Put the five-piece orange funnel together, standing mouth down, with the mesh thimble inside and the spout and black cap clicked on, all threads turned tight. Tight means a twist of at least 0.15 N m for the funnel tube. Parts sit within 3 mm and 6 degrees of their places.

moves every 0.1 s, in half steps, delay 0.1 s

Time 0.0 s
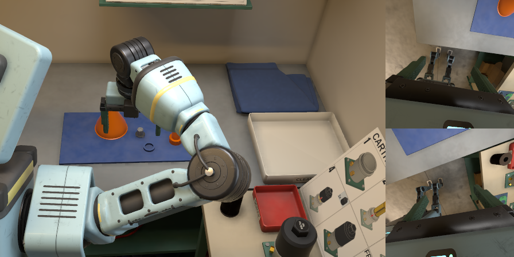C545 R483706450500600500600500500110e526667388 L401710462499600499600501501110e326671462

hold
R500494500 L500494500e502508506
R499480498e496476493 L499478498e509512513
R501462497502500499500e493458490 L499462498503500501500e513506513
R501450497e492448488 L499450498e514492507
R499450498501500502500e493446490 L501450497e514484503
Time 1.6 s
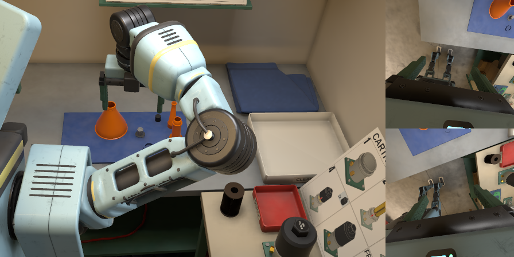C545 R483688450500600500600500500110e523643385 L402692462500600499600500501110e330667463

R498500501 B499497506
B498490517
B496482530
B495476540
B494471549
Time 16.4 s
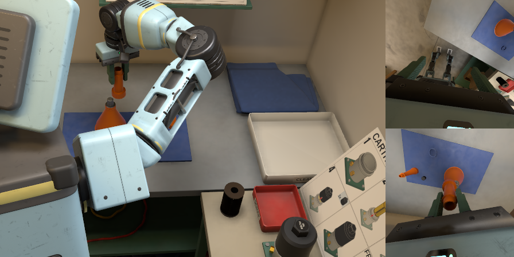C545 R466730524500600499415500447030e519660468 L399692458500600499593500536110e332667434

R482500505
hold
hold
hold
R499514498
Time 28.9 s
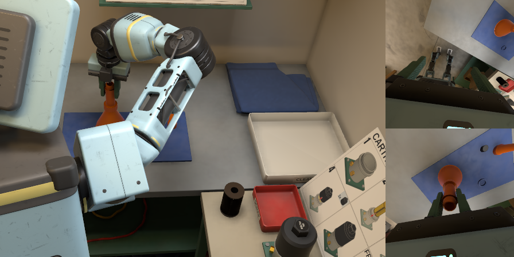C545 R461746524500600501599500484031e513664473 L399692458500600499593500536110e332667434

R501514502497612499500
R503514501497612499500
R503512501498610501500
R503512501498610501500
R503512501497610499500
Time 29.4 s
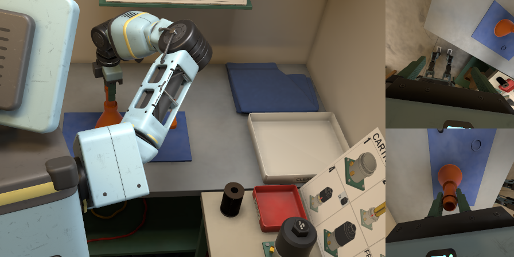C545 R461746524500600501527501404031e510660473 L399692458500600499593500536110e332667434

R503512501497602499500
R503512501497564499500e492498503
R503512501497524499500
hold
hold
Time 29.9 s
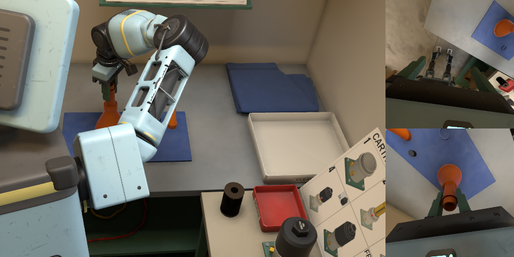C545 R461746524500600500459500409031e508657473 L399692458500600499593500536110e332667434

R502506499500500500510
R502502499500494500500
R501500502500458500500
R500498500500418500500
R500500500500402500500
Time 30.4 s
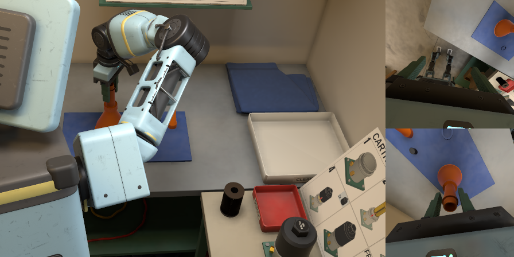C545 R461746525500600500472500404041e508657473 L399692458500600499593500536110e332667434

R500500500500398500500
R500502500500398500500
R500500500502398499500
R500500500502398499500
R500500500500398500500
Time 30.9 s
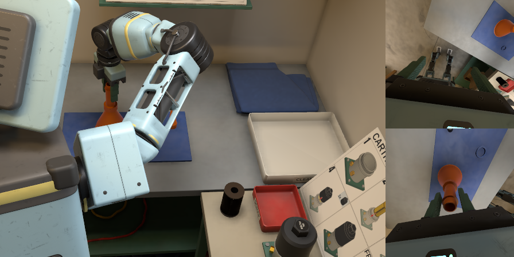C545 R461746524500600500562500421041e512662473 L399692458500600499593500536110e332667434

R500502500500398500500
R500502500501398502500
R500500500500398500500
R500500500500398500500
R500500500500398500500
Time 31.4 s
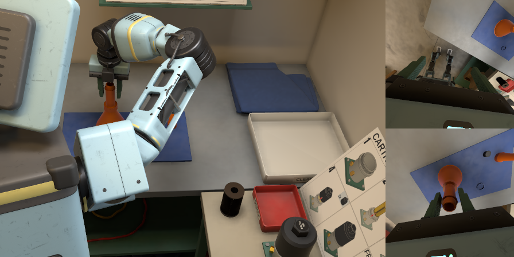C545 R462746524500600500600500507041e514665473 L399692458500600499593500536110e332667434

R500500500502398499500
R500500500503398501500e510518501
R500502500500398500500
R500502500500398500500
R498498501501396502500
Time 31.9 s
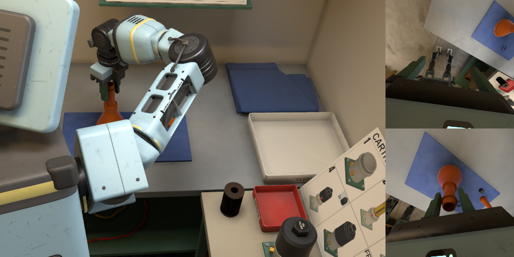C545 R462746524500600500551500586041e516669474 L399692458500600499593501536110e332667434

R502502499500398500500
R500500500502398499500
R500500500503398501500
R500500500500398500500
R500500500500398500500
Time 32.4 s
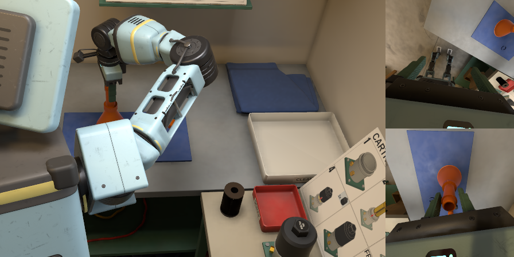C545 R461746524500600500458500591041e517671474 L399692458500600499593500536110e332667434

R500500500502398499500e507512503
R500502500503398501500
R500502500501398502500
R500500500500398500500
R500500500502398499500
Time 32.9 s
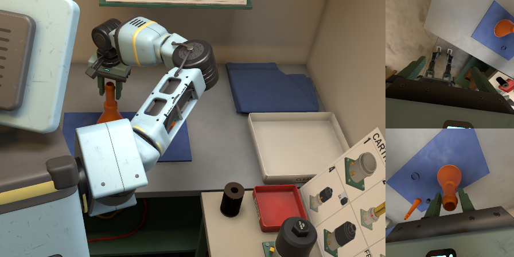C545 R461746524499600500401499516041e518673474 L399692458500600499593500536110e333667434

R500500500502398499500
R500500500500404500500
R500500500500440500500
hold
hold
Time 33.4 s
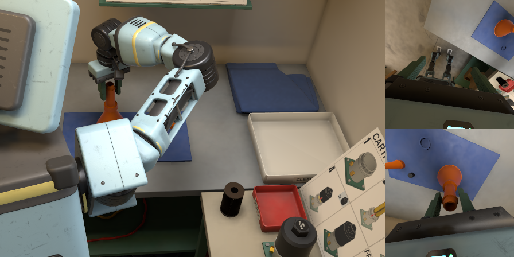C545 R461746524500600500422500438041e518674474 L399692458500600499593500536110e333667434

R500500500500500500479
hold
hold
hold
hold
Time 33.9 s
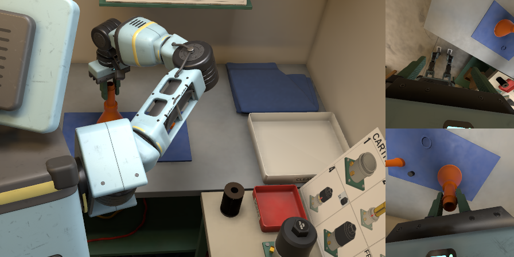C545 R461746524500600500422500437030e518674474 L399692458500600499593500536110e333667434

hold
R500506500
R500512500500506500500
R500512500498542501500e499512503
R501512502498582501500
R501512502498600501500
R502512499497604499500
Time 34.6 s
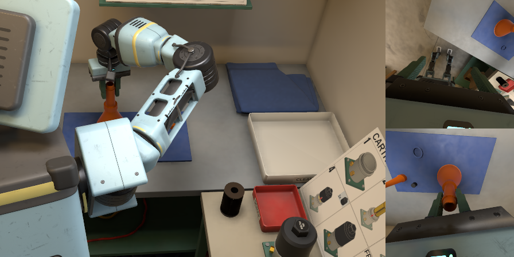C545 R461746524499600500404500473030e518675474 L399692458500600499593500536110e332667434

R502512499497604499500
R502512499497604499500
R500512500497604499500e495502503
R500512500497604499500
R502512499497604499500
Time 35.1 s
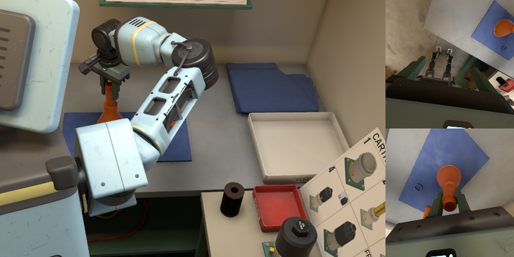C545 R461746524499600500423499564030e517673474 L399692458500600499593500536110e332667434

R502512499497604499500
R501512502497604499500
R501512502497604499500
R502512499497604499500e497500502
R501512502497604499500
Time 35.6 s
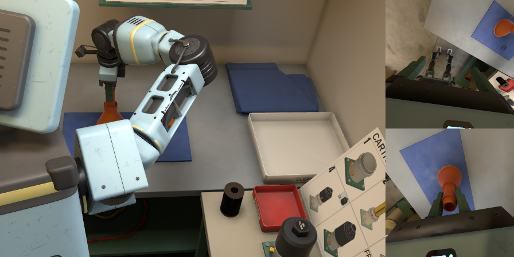C545 R461746524499600500509500600029e516670474 L399692458500600499593500536110e332667434

R501512502497604499500
R503510501499604498500
R502510499497604499500
R502508499498600501500
R502508499500576500500
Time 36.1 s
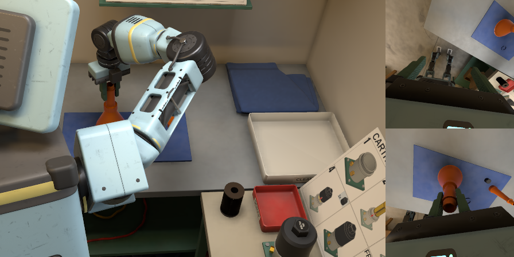C545 R461747525499600500587500549029e515668474 L399692458500600499593500536110e332667434

R500506500499550498500e500502500
R500506500497536499500
R501506502498534501500
R503506501500536500500
R502506499500534500500
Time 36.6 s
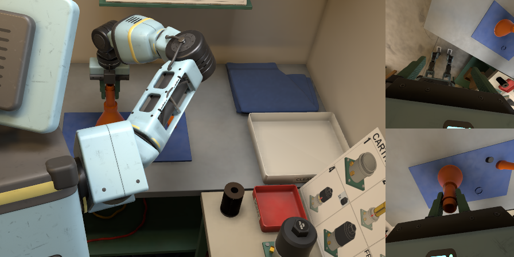C545 R461747525500600500600500507029e514667474 L399692458500600499593500536110e332667434

R499504498500534500500
R500504500499534498500
R500504500499534498500
R500504500500534500500
R500504500498534501500
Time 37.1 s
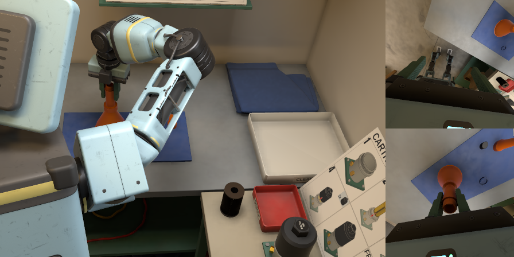C545 R461748524500600500597500475029e513666474 L399692458500600499593500536110e333667434

R501504502498538501500
R501504502500564500500
R500504500500584500500
R500504500500570500500
R500502500500548500500
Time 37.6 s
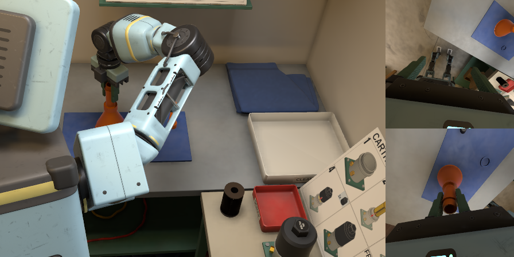C545 R461748524500600500569500427029e512664474 L399692458500600499593500536110e333667434

R500502500498538501500
R500502500498534501500
R500502500500534500500
R500502500500538500500
R500502500500562500500e496494501
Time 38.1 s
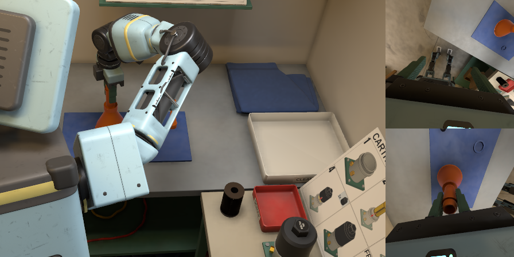C545 R461748524500600500539500408029e511662473 L399692458500600499593500536110e333667434

R501502502499588498500
R501502502499600498500
R500502500500594500500
R500502500500560500500
R500502500
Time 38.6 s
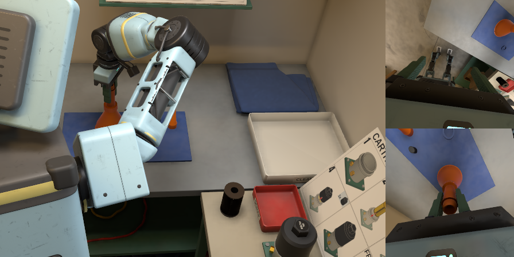C545 R461748524500600500463500407029e508658473 L399692458500600499593500536110e332667434

hold
hold
R500500500500500500512
hold
hold
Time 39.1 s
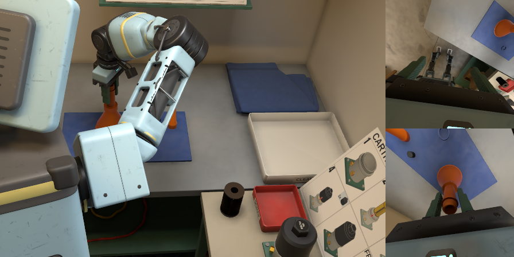C545 R461748524500600500458500409041e508658473 L399692458500600499593500536110e332667434

hold
R500500500500476500500
R500500500500436500500
R500500500501410502500
R501500502501404502500
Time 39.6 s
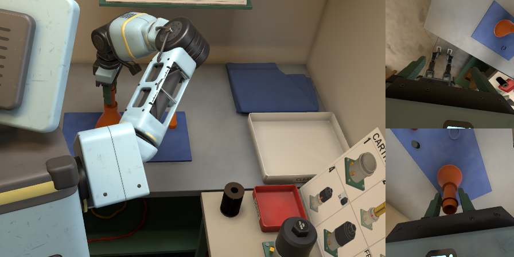C545 R461748524500600500489500401041e509659473 L399692458500600499593500536110e332667434

R500500500500402500500
R500500500502400499500
R498500501500402500500
R500500500500402500500
R500500500501402502500
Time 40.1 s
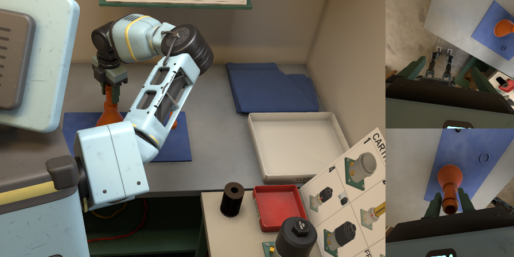C545 R461748524500600500566500425041e512663474 L399692458500600499593500536110e332667434

R500500500501400502500
R500500500502400499500
R500500500502402499500
R500500500500402500500
R500500500500402500500e508518502
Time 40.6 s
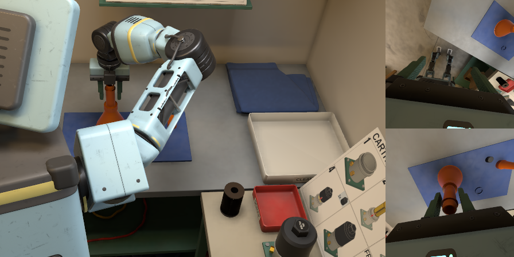C545 R461748524500600500598500519041e514666474 L399692458500600499593500536110e332667434

R500502500502402499500
R500502500502400499500
R500500500500424500500
R500500500500464500500
hold
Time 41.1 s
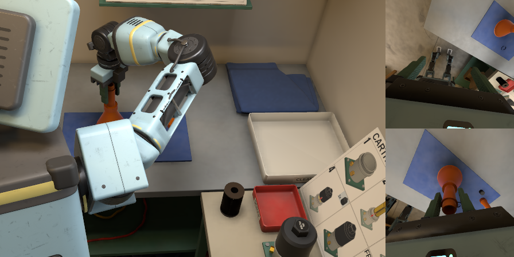C545 R462748524500600500555500584041e515670474 L399692458500600499593500536110e332667434

hold
R500500500500500500479
hold
hold
hold
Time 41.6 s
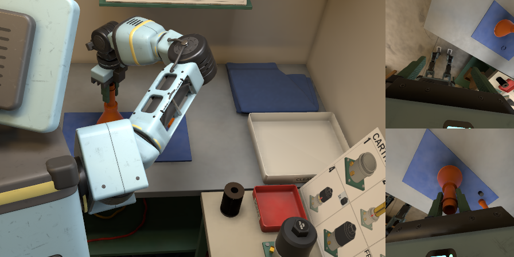C545 R461748524500600500553500585030e515670474 L399692458500600499593500536110e332667434

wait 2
R500506500
R500512500500508500500
R500512500500542500500
R500510500498576501500
R501500502500476500500
hold
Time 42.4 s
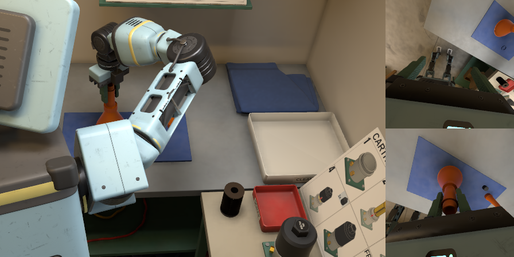C545 R461749524500600500575500566031e515669474 L399692458500600499593500536110e332667434

hold
hold
hold
R500506500
R500512500500502500500
R500512500500508500500
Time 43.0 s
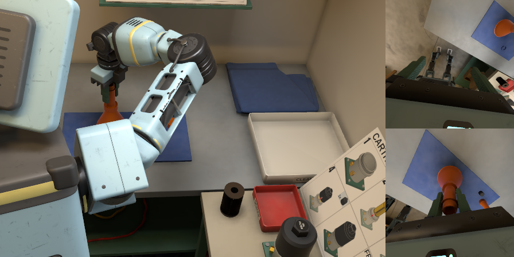C545 R461749525500600501555500583031e515670474 L399692458500600499593500536110e332667434

R500512500499516498500
R500512500499518498500
R502512499499518498500
R502512499498520501500
R500512500498518501500
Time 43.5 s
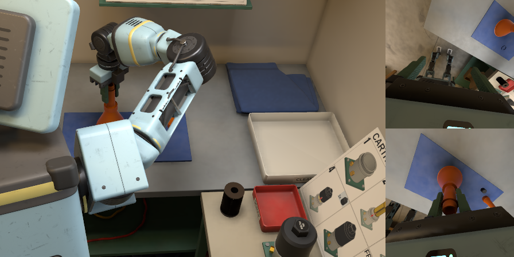C545 R461749525500600501565499576031e515669474 L399692458500600499593500536110e332667434

R500510500500512500500
R500510500499506498500
hold
hold
R500512500
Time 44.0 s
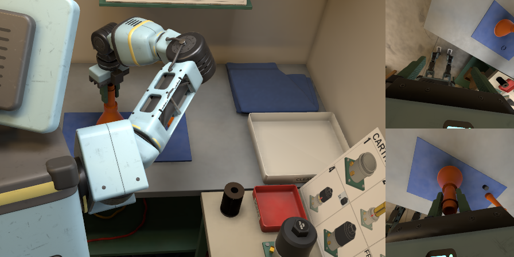C545 R461749525500600501571500570031e514669474 L399692458500600499593500536110e332667434

R500514500500504500500
R500514500500510500500
R502514499498516501500
R502512499497518499500
R502512499497520499500
R500510500500520500500
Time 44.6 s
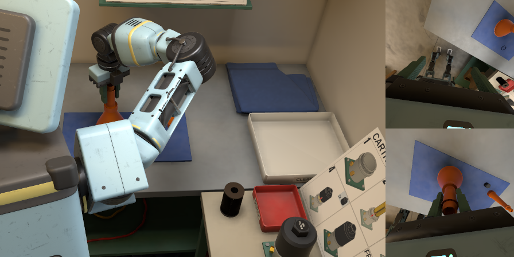C545 R461749525500600501577500564031e514669474 L399692458500600499593500536110e332667434

R500510500500520500500
hold
hold
hold
R502512499
R502514499500502500500
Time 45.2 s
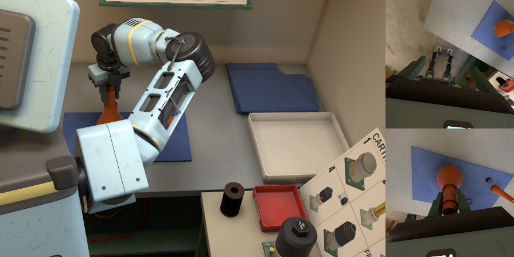C545 R461750525500600501584500554030e514668474 L399692458500600499593500536110e332667434

R502514499498510501500
R502514499497516499500
R502512499499518498500
R500512500499518498500
R500510500500520500500
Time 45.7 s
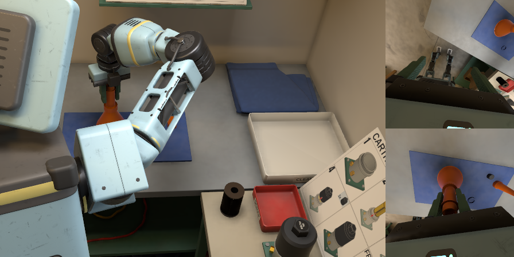C545 R461750525500600501589500546030e514668474 L399692458500600499593500536110e332667434

R500510500498518501500e501506502
R502510499498510501500e504512502
R500508500500504500500
hold
hold
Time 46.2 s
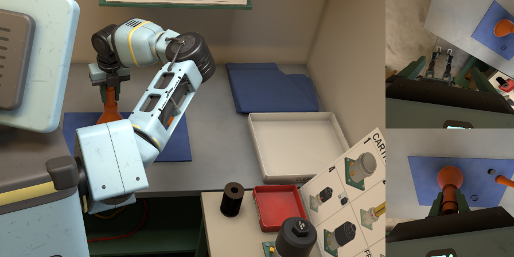C545 R461750525500600501594500535029e514669474 L399692458500600499593500536110e332667434

R500510500
R502514499499508498500
R502514499497544499500
R500514500498584501500
R500512500498604501500
R501502502500482500500
